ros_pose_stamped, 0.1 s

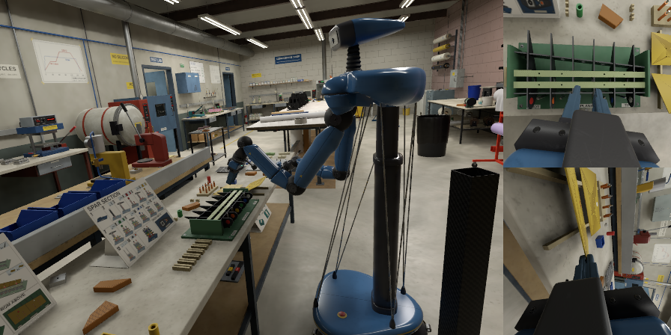R 599 -349 867, 90 7 -43, 43 3 90, 2. L 632 153 989, 47 -4 -88, -8 -100 0, 26. Base. Camera -33 1493 1434, 36 -90 -25, -93 -35 -9
right_pose: {position: {x: 0.5992, y: -0.3488, z: 0.8666}, orientation: {x: 0.573, y: 0.621, z: 0.393, w: 0.364}}
right_gripper: {position: 0.0018}
left_pose: {position: {x: 0.6317, y: 0.1534, z: 0.9890}, orientation: {x: 0.970, y: -0.038, z: 0.241, w: 0.011}}
left_gripper: {position: 0.0261}
base: {forward: 0.0000, left: 0.0000, turn_left: 0.000}

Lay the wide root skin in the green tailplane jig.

right_pose: {position: {x: 0.5984, y: -0.3388, z: 0.9138}, orientation: {x: 0.564, y: 0.614, z: 0.403, w: 0.377}}
right_gripper: {position: 0.0001}
left_pose: {position: {x: 0.6318, y: 0.1534, z: 0.9890}, orientation: {x: 0.970, y: -0.038, z: 0.241, w: 0.011}}
